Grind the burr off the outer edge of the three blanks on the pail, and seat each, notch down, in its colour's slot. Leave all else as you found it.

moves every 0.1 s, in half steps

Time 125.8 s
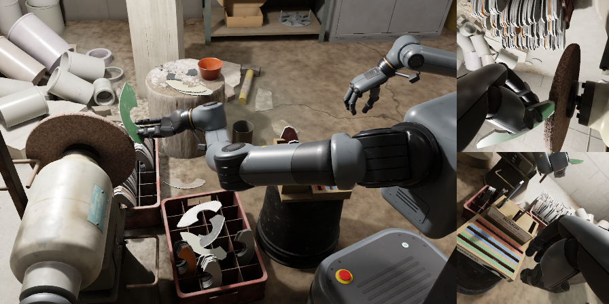C541 R606695530499600500400499490021t517528624i525565625m506566625r487540566e713653504 L439698502407489465534434433000t517462623i524448625m506445624r487452621e507659422

L496498501500500503500
L497498502
hold
L498498501
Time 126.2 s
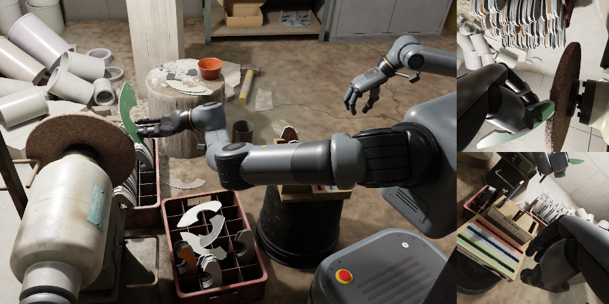C541 R606695530499600500400499490021t517528624i525565625m506566625r487540566e713653504 L438698502407487465535434433000t517462623i524448625m506445624r487452621e508659422

hold
hold
Lt506469485m500512494
hold
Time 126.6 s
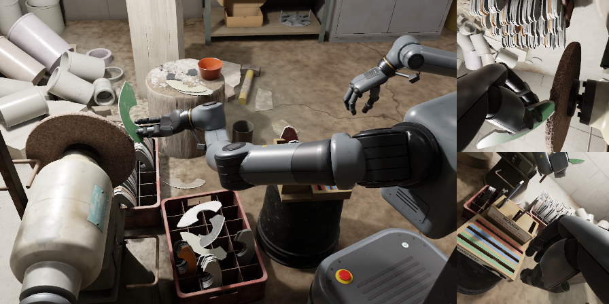C541 R606695530499600500400499490021t517528624i525565625m506566625r487540566e713653504 L438697502407488465534434433000t517462623i524448625m506445624r487452621e508659422

hold
hold
hold
hold
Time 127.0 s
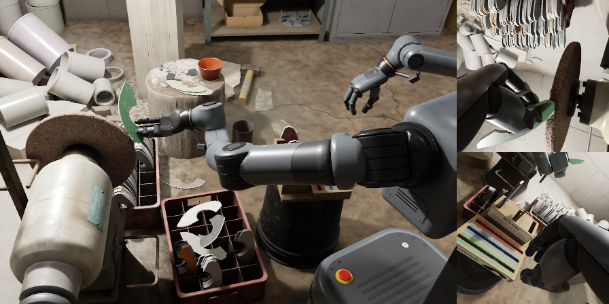C541 R606695530499600500400499490021t517528624i525565625m506566625r487540566e713653504 L438697502407488465534434433000t517462623i524448625m506445624r487452621e508659422

hold
L499500498
hold
L500500497
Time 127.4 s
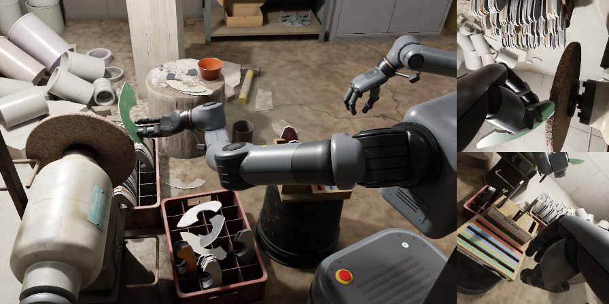C541 R606695530499600500400499490021t517528624i525565625m506566625r487540566e713653504 L438698502407488465534434433000t516462623i524448625m506445624r487452621e508659422

L500500497e496492498
L500502497502500499500
L500500497
hold
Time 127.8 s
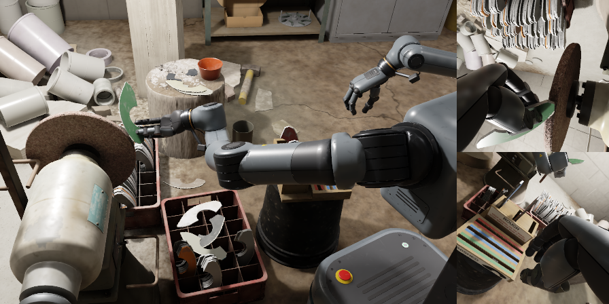C541 R606695530499600500400499490021t517528624i525565625m506566625r487540566e713653504 L438698502407488465534435432000t516462623i524448625m506445624r487452621e507658422

hold
hold
hold
hold
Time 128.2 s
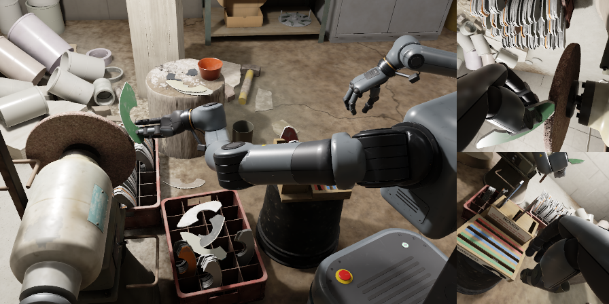C541 R606695530499600500400499490021t517528624i525565625m506566625r487540566e713653504 L438698502407488465534435432000t516462623i524448625m506445624r487452621e507658422

hold
hold
hold
hold
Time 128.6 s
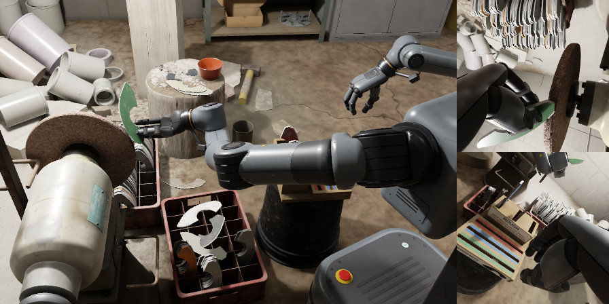C541 R606695530499600500400499490021t517528624i525565625m506566625r487540566e713653504 L438698502407488465534435432000t516462623i524448625m506445624r487452621e507658422

hold
hold
L497498500
L496498501
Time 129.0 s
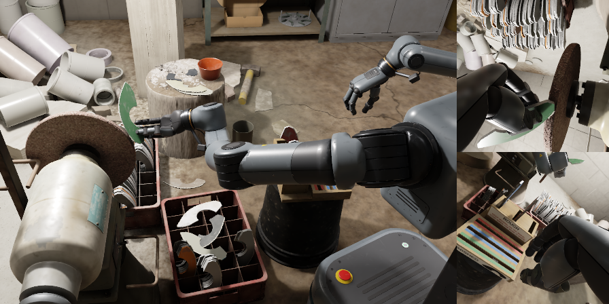C541 R606695530499600500400499490021t517528624i525565625m506566625r487540566e713653504 L438698502407488465534435432000t516462623i524448625m506445624r487452621e507658422

L496498501498500501500
hold
L498500501
Lt507469485m500513493
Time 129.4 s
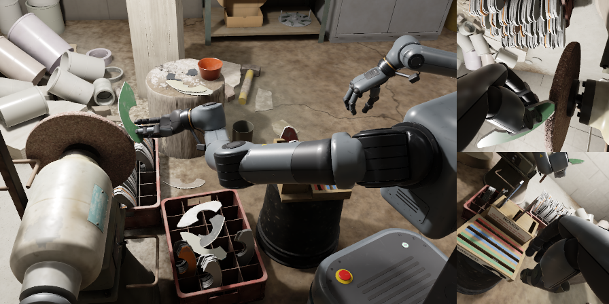C541 R606695530499600500400499490021t517528624i525565625m506566625r487540566e713653504 L438698502407487465534434433000t516462623i524448625m506445624r487452621e507658422

hold
hold
hold
hold
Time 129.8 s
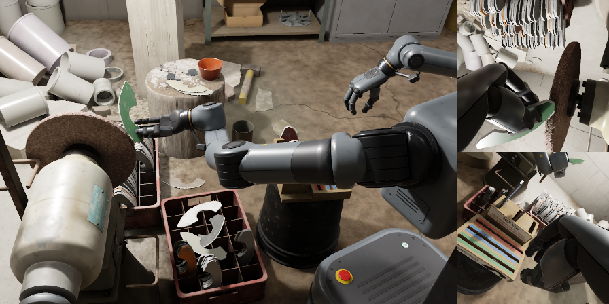C541 R606695530499600500400499490021t517528624i525565625m506566625r487540566e713653504 L438698502407488465534434433000t517462623i524448625m506445624r487452621e507658423

hold
hold
hold
hold
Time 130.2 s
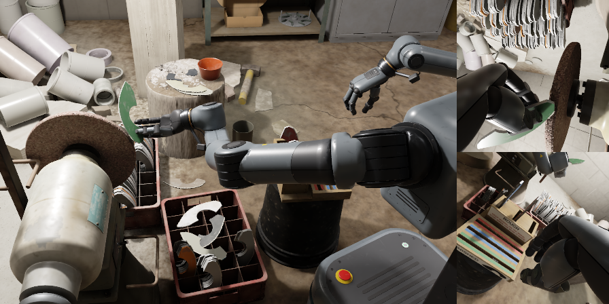C541 R606695530499600500400499490021t517528624i525565625m506566625r487540566e713653504 L438698502407488465534434433000t517462623i524448625m506445624r487452621e507658423

hold
hold
L504496502
L507494505500502503500
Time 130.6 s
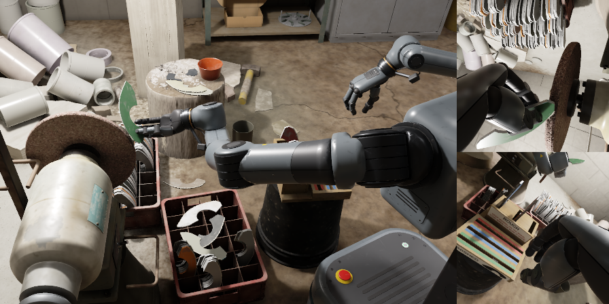C541 R606695530499600500400499490021t517528624i525565625m506566625r487540566e713653504 L438697502407487465534434433000t517462623i524448625m506445624r487452621e507658423

L505496506498506507500
L499498506494512512500
L495498504493514513500
L495500504493512513500
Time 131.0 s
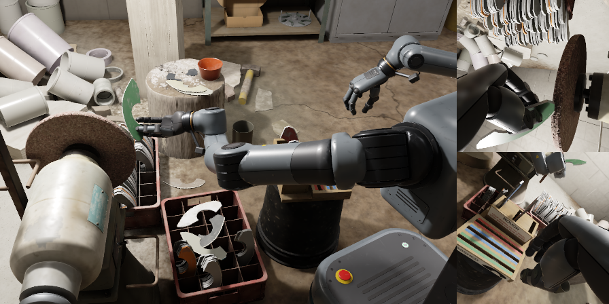C541 R606695530499600500400499490021t517528624i525565625m506566625r487540566e713653504 L438696504406478473535435433000t517462623i524448625m506445624r487452621e507658421

L494500502496508511500
L493502498
hold
L496500498500502500500
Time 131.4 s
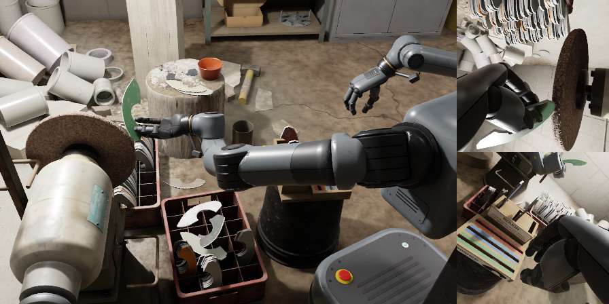C541 R606695530499600500400499490021t517528624i525565625m506566625r487540566e713653504 L437697504406475476535435433000t517462623i524448625m506445624r487452621e507658421

hold
hold
L500498500
hold
